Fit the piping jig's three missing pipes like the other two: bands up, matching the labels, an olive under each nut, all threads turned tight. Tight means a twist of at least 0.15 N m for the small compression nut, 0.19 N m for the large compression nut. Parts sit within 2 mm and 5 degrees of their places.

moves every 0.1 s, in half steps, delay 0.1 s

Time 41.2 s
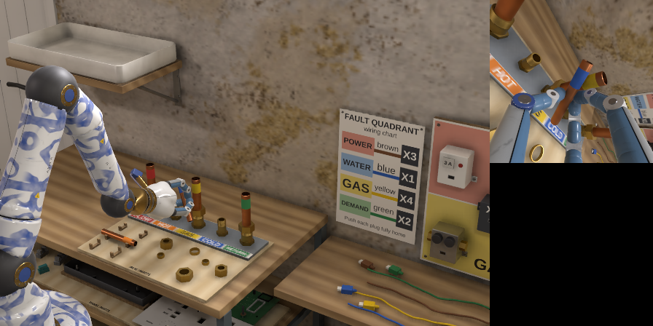C526 R463719647552540575583457465008t500482646i509506643m498507645e411619575

R572484486562516515500
R573484489560512514500
R559490492548508511500
R541494495532504508500
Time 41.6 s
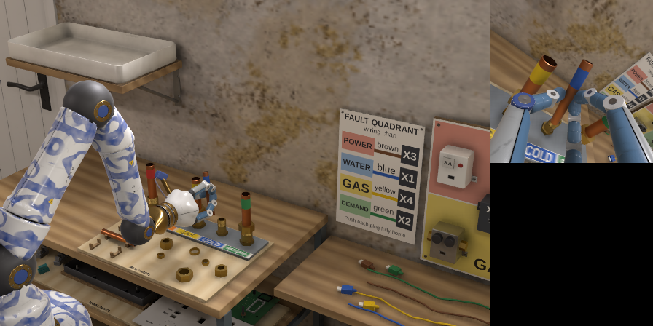C526 R478714644559510580580488442008t500482646i509506643m498507645e427629579

R521496497517500503500
R508500498
Rm518482483
hold
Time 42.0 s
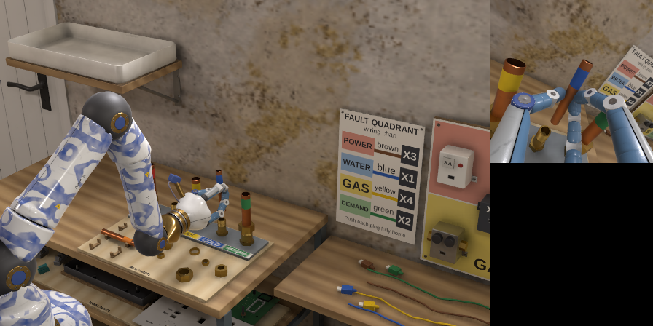C526 R484713643560500580580500440008t500482646i509506643m498507645e433634580

hold
R500504500501502503500
R499510502502502504500
R499518502503500507500
